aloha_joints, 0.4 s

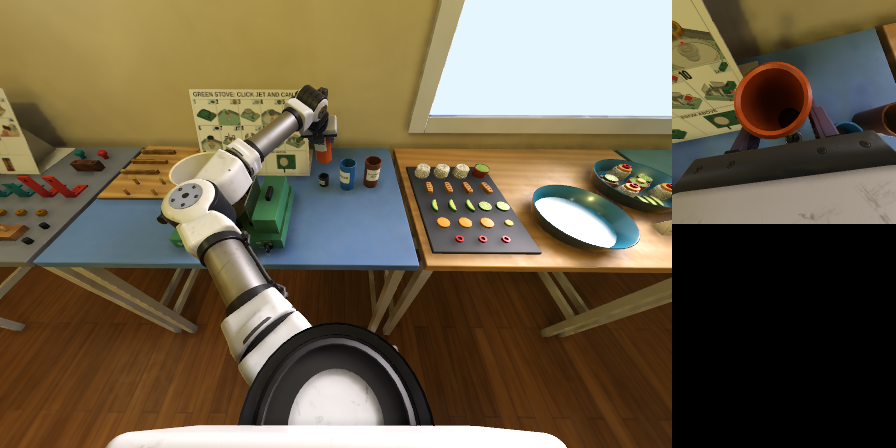R joints -46 93 82 80 109 64 -38, 969 49 163, 63 -6 -77, -2 -100 5, 57. Torso joints 640. Base. Head 0 50. Camera 247 0 567, 64 0 -77, 0 -100 0
[-0.805, 1.616, 1.429, 1.404, 1.906, 1.123, -0.657, 0.52, 0.640, 0.000, 0.000, 0.000, 0.001, 0.872]

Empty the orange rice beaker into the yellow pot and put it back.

[-0.648, 1.521, 1.486, 1.189, 1.941, 0.947, -0.435, 0.47, 0.640, 0.000, 0.000, 0.000, 0.001, 0.872]
